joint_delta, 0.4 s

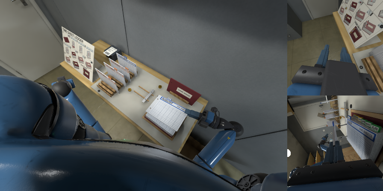R joints 30 -7 117 -94 111 18, 386 -153 161, 20 96 -18, -6 -17 -98, 4. L joints 55 0 135 0 -80 -15, 350 601 204, 47 67 -58, 70 -68 -21, 36. Torso joints 652. Base. Head 17 60. Camera 94 19 741, 48 14 -86, 29 -96 0

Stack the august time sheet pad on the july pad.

R500494465487497458496 B500500500
